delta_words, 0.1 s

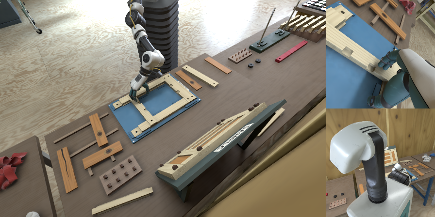R -169 686 635, 1 100 1, -82 1 -58, 68, tips 15 5 125, 23 88 125, 6 89 126, -10 40 66, -21 39 60. Base. Camera 1560, -5 79 61, 100 6 0

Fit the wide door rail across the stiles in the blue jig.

R down 15 away 2 tipaway 0 close 1i500500500m500500500r500500500l501500500 B500500500
